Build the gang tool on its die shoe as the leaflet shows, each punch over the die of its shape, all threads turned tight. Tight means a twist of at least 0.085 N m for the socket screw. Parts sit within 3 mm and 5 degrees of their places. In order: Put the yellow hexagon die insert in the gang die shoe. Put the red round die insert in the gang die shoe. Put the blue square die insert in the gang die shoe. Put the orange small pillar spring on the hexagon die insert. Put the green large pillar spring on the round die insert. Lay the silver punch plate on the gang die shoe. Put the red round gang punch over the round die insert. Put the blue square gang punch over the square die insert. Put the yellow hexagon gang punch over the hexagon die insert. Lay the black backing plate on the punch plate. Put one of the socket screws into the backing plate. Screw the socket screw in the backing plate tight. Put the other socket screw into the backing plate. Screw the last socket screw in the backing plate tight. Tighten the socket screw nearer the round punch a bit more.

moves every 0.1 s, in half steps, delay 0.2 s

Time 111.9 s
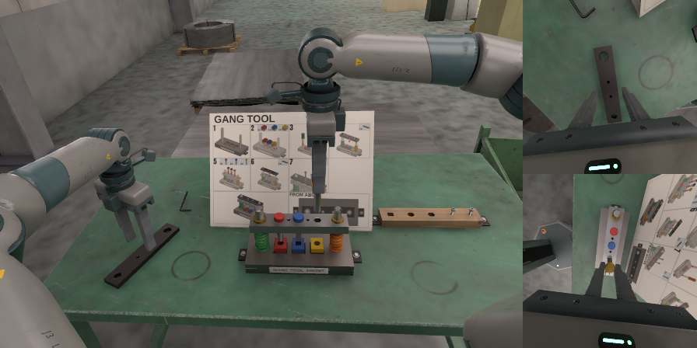C533 R520609397500600500510500600023e602552377 L414648406500600500587500451057e409570321

R503504499
hold
hold
hold
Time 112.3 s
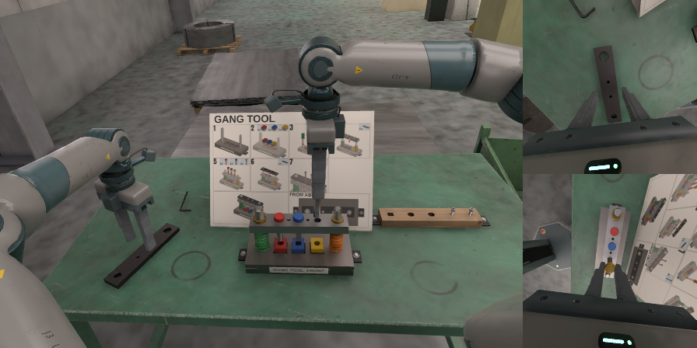C533 R520612397500600500510500600023e602553377 L414648406500600500587500451057e409570321

hold
hold
R504498499
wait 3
R503498497
R503502497
R505508497
R504510499
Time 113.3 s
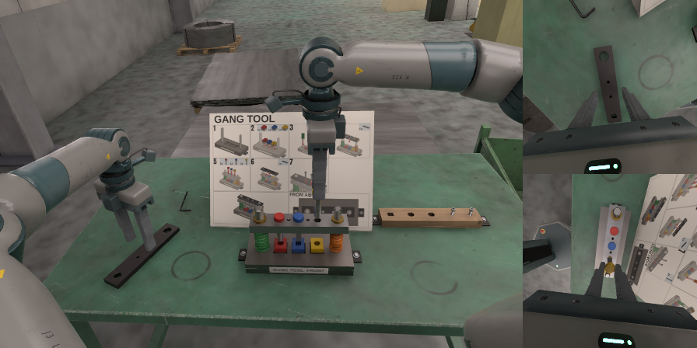C533 R520612397500600500510500600023e603553377 L414648406500600500587500451057e409570321

R503512499
R503512499
R503512499
R503512499
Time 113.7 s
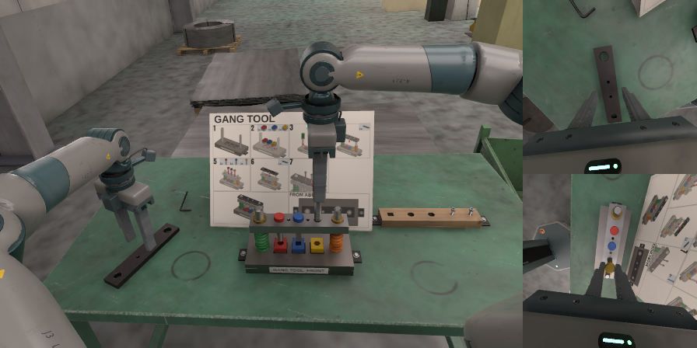C533 R520614397500600500510500600023e603554378 L414648406500600500587500451057e409570321

R503510499
R503512497
R503510497
R503512499
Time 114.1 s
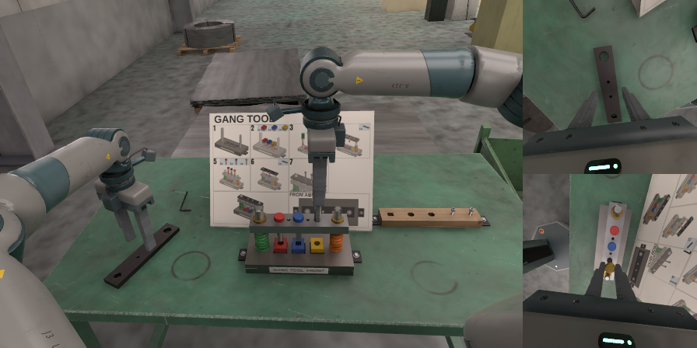C533 R520617397500600500510500600023e603555378 L414648406500600500587500451057e409570321

R503510499
R503512499
R503510499
R503512499e497504501
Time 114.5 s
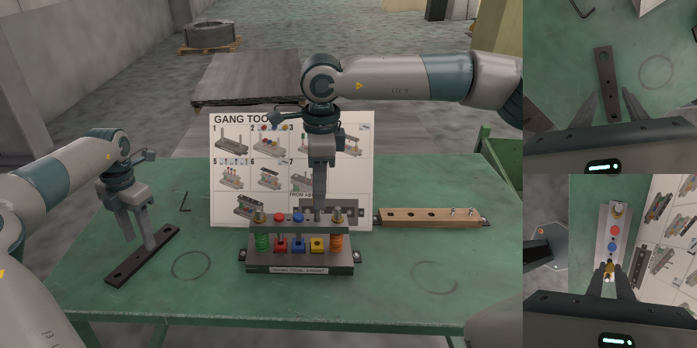C533 R520619397500600500510500600023e603556379 L414648406500600500587500451057e409570321

R503512499
R503512497
R503510499
R503510499
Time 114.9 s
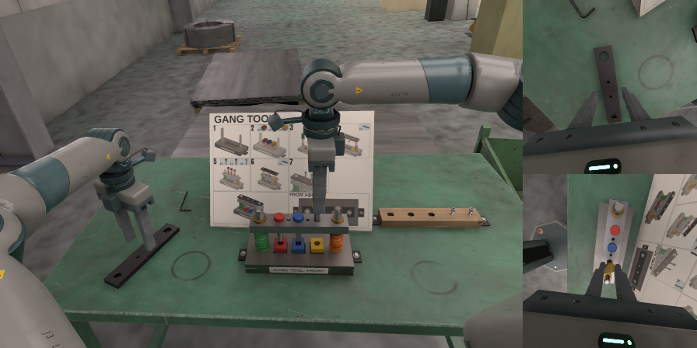C533 R520621397500600500510500600023e604557379 L414648406500600500587500451057e409570321

R503512499
R503512499
R503512499
R503512499
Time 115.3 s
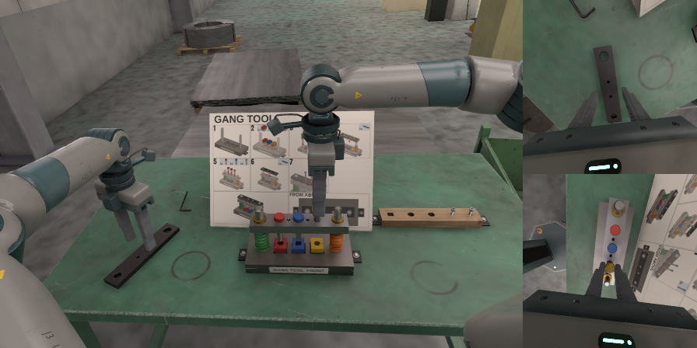C533 R520624397500600500510500600023e604558380 L414648406500600500587500451057e409570321

R503512499
R503512499
R503510499
R503510499
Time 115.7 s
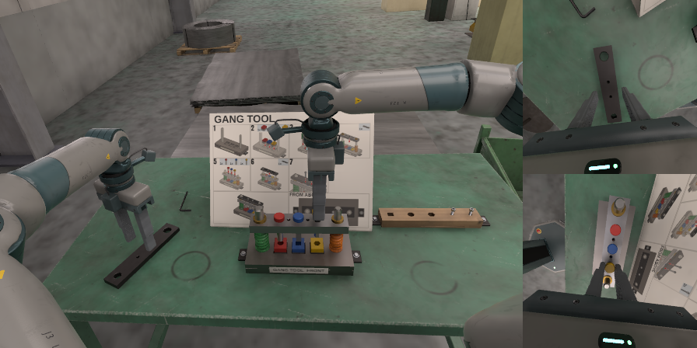C533 R520626397500600500510500600023e604559380 L414648406500600500587500451057e409570321

R503510499
R503510499
R503508499
hold
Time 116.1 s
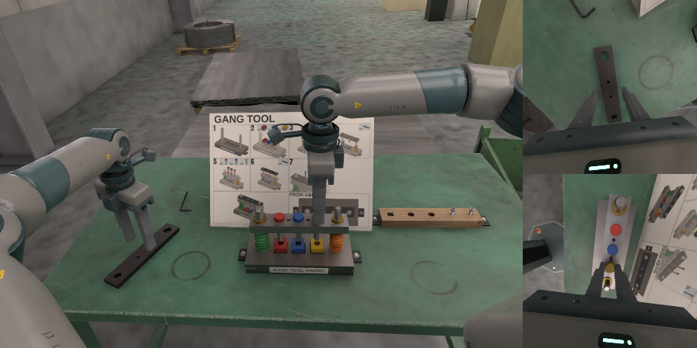C533 R520628397500600500510500600023e604560381 L414648406500600500587500451057e409570321

R503502499
hold
hold
R503500499500500500513
hold
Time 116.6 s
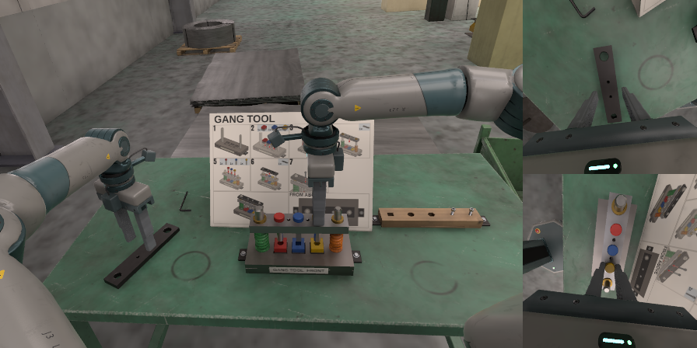C533 R520629397500600500510500600023e604561381 L414648406500600500587500451057e409570321

hold
hold
R503494497 L503500499
R503478497 L503512499
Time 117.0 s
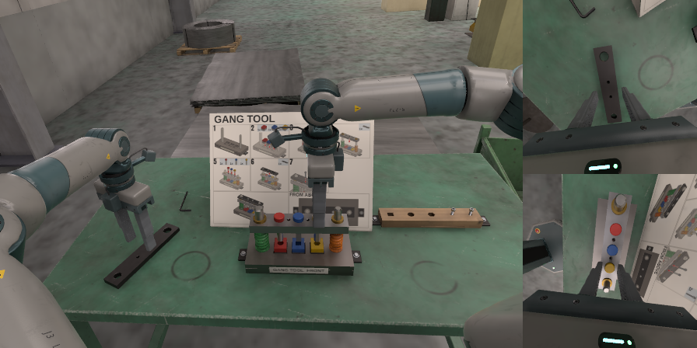C533 R520629397500600500510500600036e604561381 L414648406500600500587500451057e409570321

R506458500 L501528498
R516430503 L501538498
R531412508 L501540498
R564412516 L503532499e504516514
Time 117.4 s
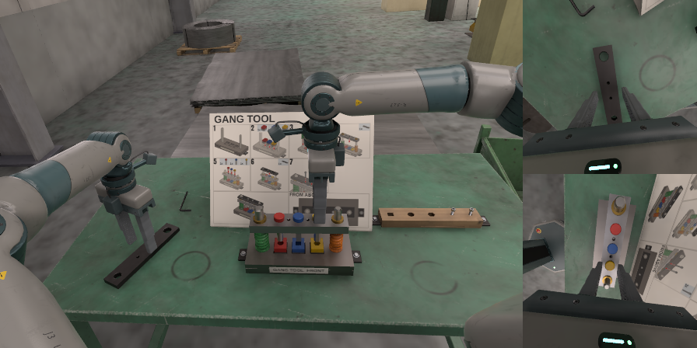C533 R521624397500600500510500600036e604558380 L414652406500600500587500451057e408572321

R595426524 L503522499
R620456532e595494484 L503512499
R632486533e605510487 L503504499499500502460
R634512534e607524488 L503500499500500500460
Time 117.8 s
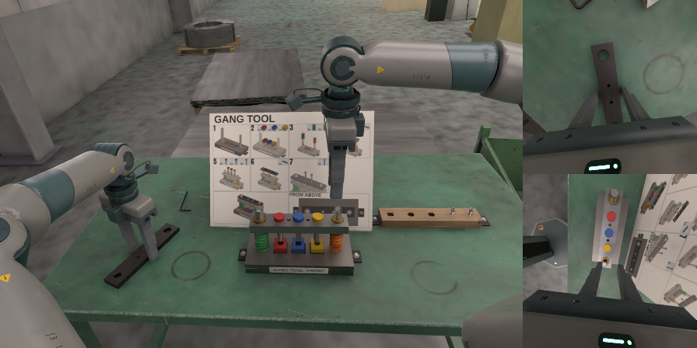C533 R534611401500600500510500600036e616554377 L414657406500600500587500451057e408574322

R633526536e607536488 L503498499500500500460
R633534536e603542486 L503498499500500500490
R633536536500500500497e600544483 L503498499500500500490
R631536535e595544480 L503498499500500500490
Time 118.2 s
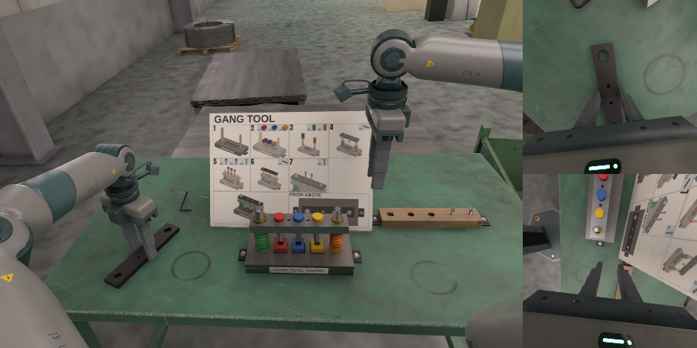C533 R557614407500600500510500600036e635559374 L414658406500600500587500451044e408574322

R631538535e589544476
R631540535
R630542535
R624544531
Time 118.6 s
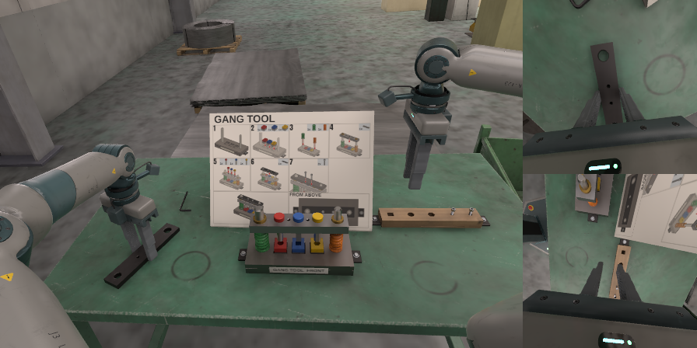C533 R580621413499600500509500600033e652566369 L414658406500600500587500451044e408574322

R612548529
R597550524
R579554521
R558554514e525526489
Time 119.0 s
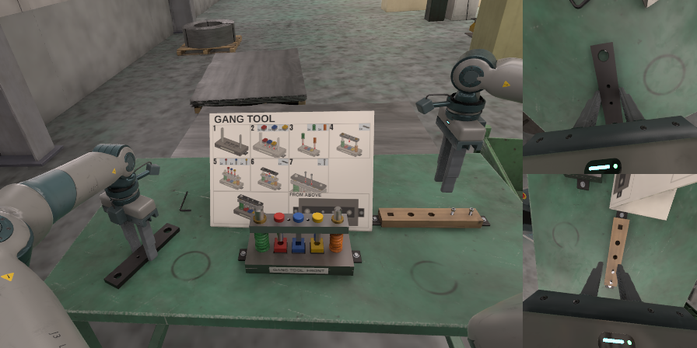C533 R600629419499600500510500600033e664575364 L414658406500600500587500451044e408574322

R539550508 L501498498
R522542503
R510534501
R504524499
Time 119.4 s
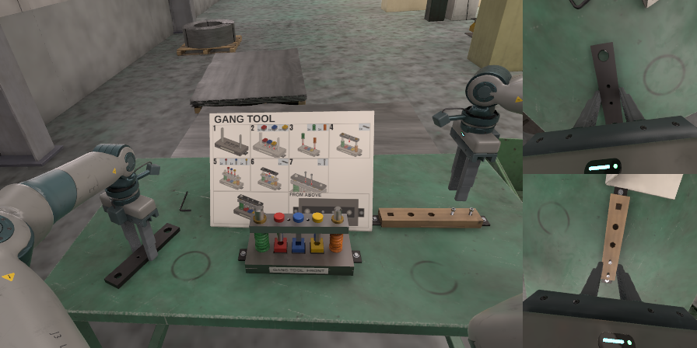C533 R608638421499600500510500600033e669579361 L414658406500600500587500451044e408574322

R501516498
hold
hold
hold
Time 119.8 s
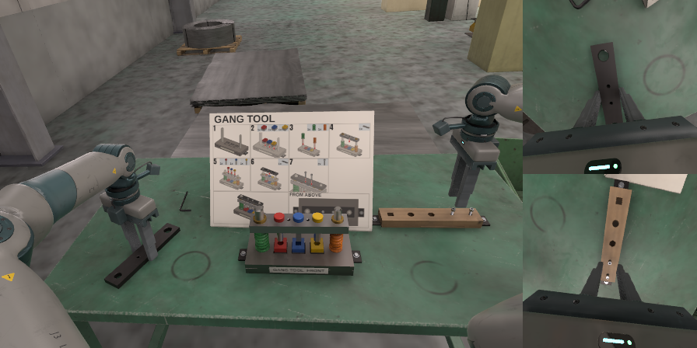C533 R609642421500600500509500600033e670581361 L414658406500600500587500451044e408574322

hold
hold
hold
R496498499
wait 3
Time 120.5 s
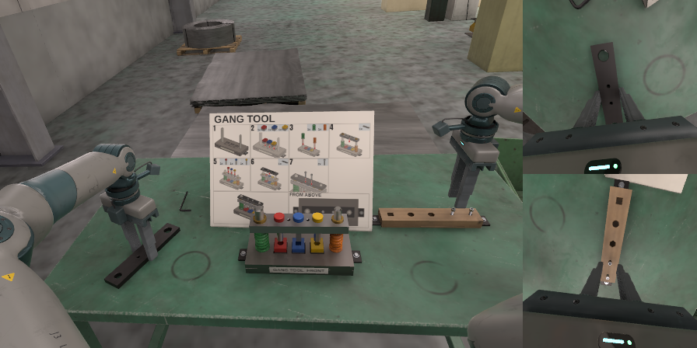C533 R608642421500600500510500600033e669581361 L414658406500600500587500451044e408574322

hold
L501482498
L501462498
L503428499500498500500
L509400497502494501500
L520376496502488501500
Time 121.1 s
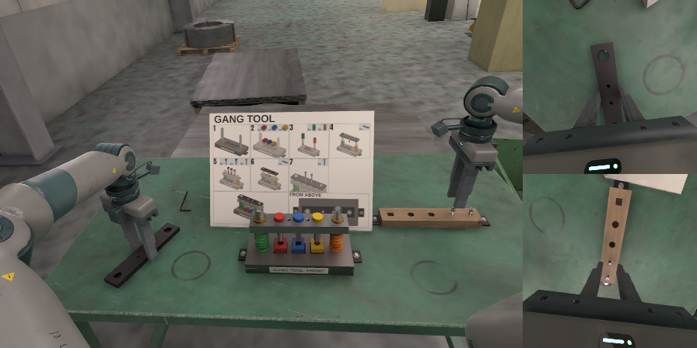C533 R608642421500600500510500600033e669581361 L414655406500600500587500451044e409573322

L533370494500480500500
L554374494500470500500e539436504
L574386492500458500500e544434506
L593404492501446503500e549434505
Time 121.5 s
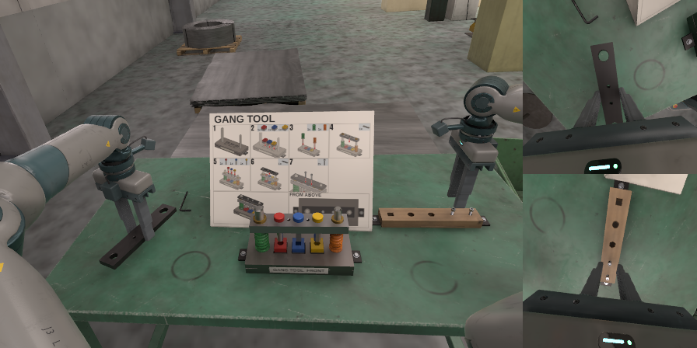C533 R608642421500600500510500600033e670581361 L418636406500600500591500458044e412563321

R501498496 L607422488499436502500e550440507
L619444487500430500500e551448512
L624460487500426500500e545466516
L630472487500424500500
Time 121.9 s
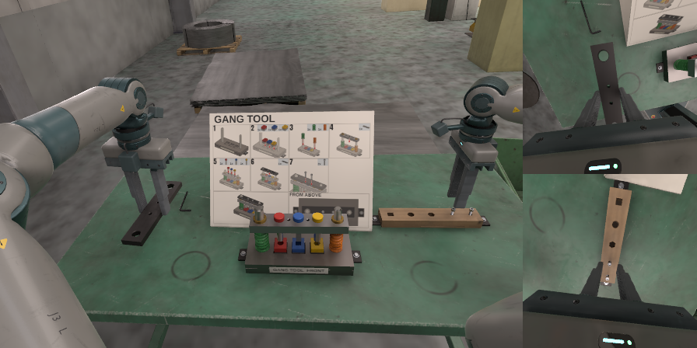C533 R608642421500600500510500600033e670580361 L434621405499600500600500490044e420551320

L630476487500424500500
L633480485503422499500
L631480485502422501500
L631482485500422500500
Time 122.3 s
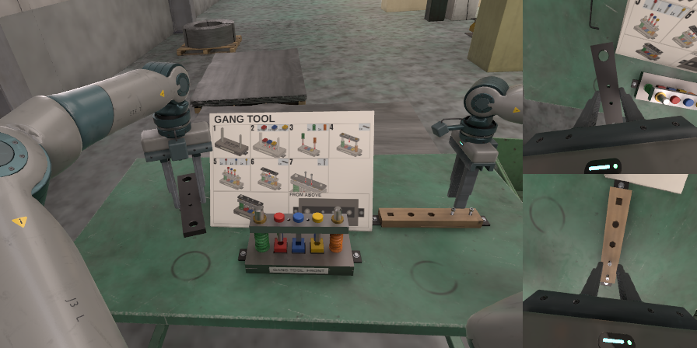C533 R608642421500600500510500600033e669581361 L456617403499600499593501536044e428545323

L630482487500422500500
L628484488501424498500e593458519
L624484487503426499500e584470520
L614486486502432501500e572484523
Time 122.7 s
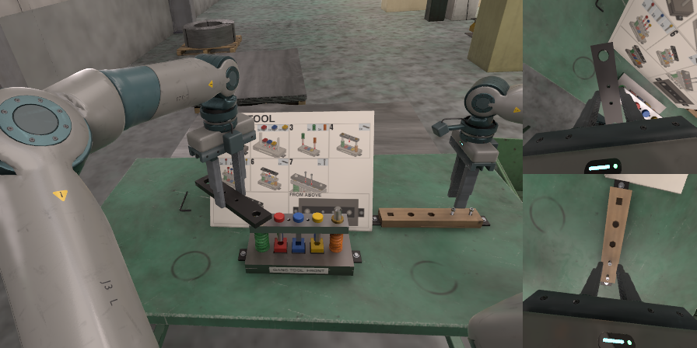C533 R608642421500600500510500600033e669581361 L479615401500600500567501574044e442537325

L603488486500438500500e566490523
L587494490500446500500e565490519
L574496492501454498500e561488513
L559502492501464498500
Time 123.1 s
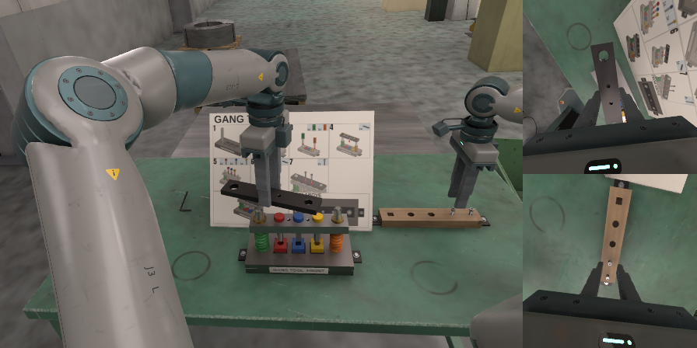C533 R608642421499600500510500600033e669581361 L499614399499600500532500595044e454533328

L542506492500474500500
L523510495502484501500
L509512497
L501508496
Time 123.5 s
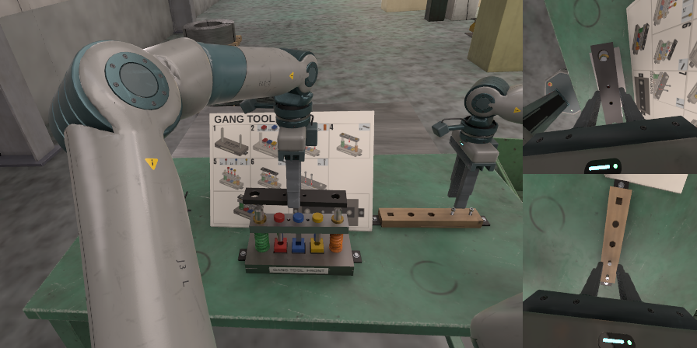C533 R608642421499600500510500600033e669581361 L509615398500600500511500599044e462532329

L499504496
L499500496
hold
hold
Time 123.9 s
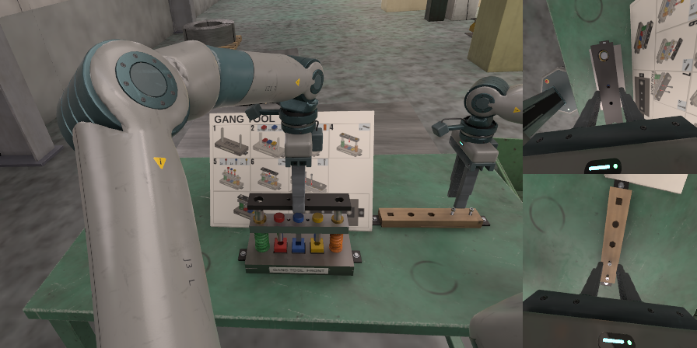C533 R608642421499600500510500600033e669581361 L510618398500600500509500600044e462532329

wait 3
L497492497
hold
hold
L497494495
L499498497
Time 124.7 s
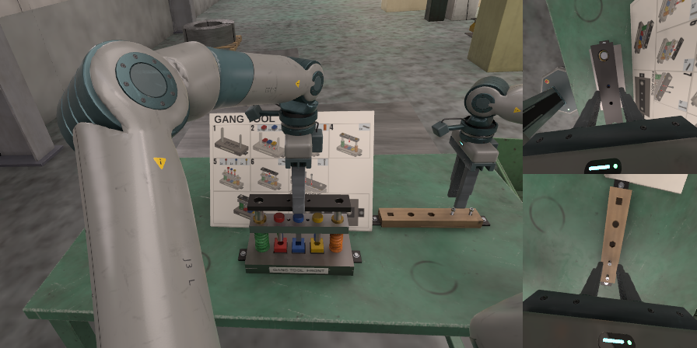C533 R608642421499600500510500600033e669581361 L510618398500600500509500600044e461532329

L499504497
L501506498
L499508497
L499506497
